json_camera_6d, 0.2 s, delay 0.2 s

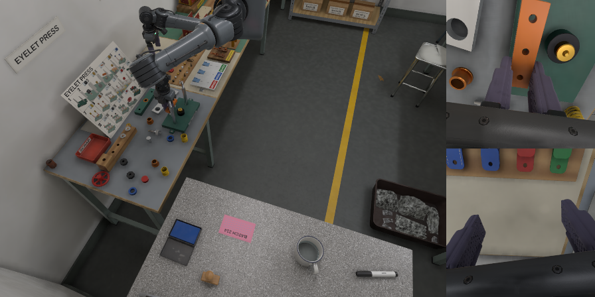R -392 -573 1597, 4 56 83, -12 82 -55, 94. L -280 -207 1420, 4 56 83, 94 27 -22, 23. Base. Camera 1919, -4 -56 -83
{"right": {"position": [-0.392, -0.573, 1.597], "rotation": [0.992, 0.082, -0.098, -0.123, 0.823, -0.554], "gripper": 0.094}, "left": {"position": [-0.280, -0.207, 1.420], "rotation": [0.350, -0.783, 0.514, 0.936, 0.272, -0.223], "gripper": 0.023}, "base": [0.000, 0.000, 0.000]}

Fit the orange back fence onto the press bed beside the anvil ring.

{"right": {"position": [-0.392, -0.573, 1.596], "rotation": [0.992, 0.082, -0.098, -0.123, 0.823, -0.554], "gripper": 0.094}, "left": {"position": [-0.280, -0.203, 1.426], "rotation": [0.350, -0.783, 0.514, 0.936, 0.271, -0.224], "gripper": 0.015}, "base": [0.000, 0.000, 0.000]}
